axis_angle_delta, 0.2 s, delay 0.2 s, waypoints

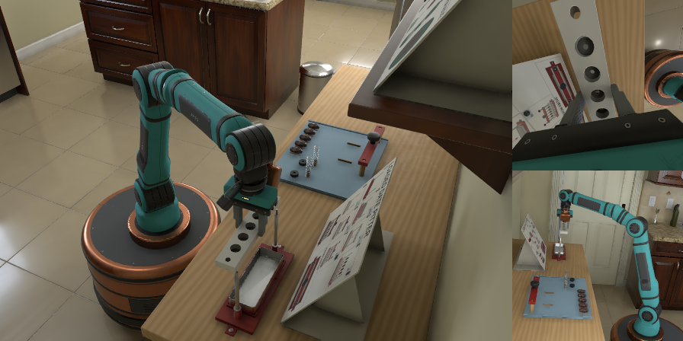R 773 -220 208, -1 1 -100, -96 -29 1, 47. Base. Camera 1277 -783 948, -52 60 -61, 75 66 1

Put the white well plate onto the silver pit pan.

position: 1.9 0.6 -0.6; rotation: -0.64 -0.74 0.21 0.2; gripper: 3.7
base: 0.0 0.0 0.0
